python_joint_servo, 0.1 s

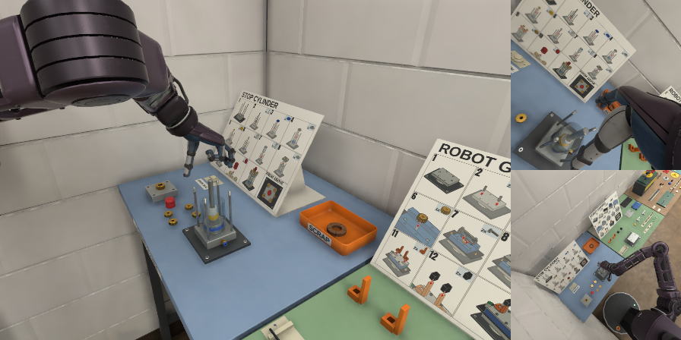R joints 111 44 -120 121 57 -62 87, 497 -121 1043, -1 0 -100, 100 3 -1, 81, tips 13 -11 103, 20 89 104, 5 90 105, -9 34 55, -18 33 50. Torso joints 724. Base. Camera 275 -691 1328, 46 77 -44, 86 -52 -1
arm.servo_j([1.945, 0.773, -2.090, 2.116, 0.989, -1.087, 1.512])
arm.gripper.move(0.081)
arm.move_thumb(0.013, -0.011, 0.103)
arm.move_index(0.020, 0.089, 0.104)
arm.move_middle(0.005, 0.090, 0.105)
arm.move_ring(-0.009, 0.034, 0.055)
arm.move_little(-0.018, 0.033, 0.050)
torso.move(0.724)
base.move(0.000, 0.000, 0.000)

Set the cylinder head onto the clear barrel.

arm.servo_j([1.913, 0.652, -2.044, 2.125, 0.976, -1.163, 1.627])
arm.move_index(0.020, 0.090, 0.104)
